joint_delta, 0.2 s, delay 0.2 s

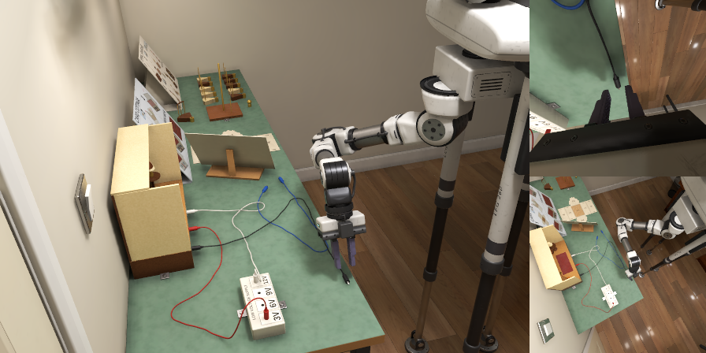R joints 45 66 -88 135 -103 88 170, 543 212 872, -4 34 -94, -99 -13 0, 27. Torso joints 647. Base. Camera 767 1101 1680, -4 -86 -52, -99 9 -7

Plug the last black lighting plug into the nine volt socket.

R538473487507493469466500 B500500500
